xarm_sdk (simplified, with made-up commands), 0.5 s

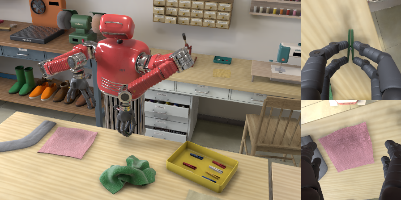R 470 40 204, 0 0 -100, 0 100 0, 126, tips 18 -74 147, 18 74 147, -18 74 147, -18 -74 147. L 398 277 52, 0 0 -100, -97 26 0, 7, tips 18 11 146, 18 -12 146, -18 -13 146, -18 12 146. Camera 1613 1100 1074, -76 -43 -49, -50 87 2
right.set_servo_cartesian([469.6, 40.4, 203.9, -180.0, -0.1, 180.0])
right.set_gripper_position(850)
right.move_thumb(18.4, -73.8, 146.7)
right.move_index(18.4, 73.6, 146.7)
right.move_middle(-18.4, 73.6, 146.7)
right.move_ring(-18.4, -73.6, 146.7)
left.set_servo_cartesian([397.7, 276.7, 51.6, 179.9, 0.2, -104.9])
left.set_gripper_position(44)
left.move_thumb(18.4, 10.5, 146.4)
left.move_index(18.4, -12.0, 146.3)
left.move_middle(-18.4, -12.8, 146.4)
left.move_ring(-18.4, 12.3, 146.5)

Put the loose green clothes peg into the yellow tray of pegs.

right.set_servo_cartesian([469.7, 40.4, 203.8, -180.0, 0.0, 180.0])
left.set_servo_cartesian([396.0, 334.7, 127.8, 180.1, 0.1, -101.6])
left.set_gripper_position(0)
left.move_thumb(18.4, 2.8, 143.1)
left.move_index(18.4, -0.5, 141.8)
left.move_middle(-18.4, 1.1, 140.8)
left.move_ring(-18.4, -1.4, 140.8)
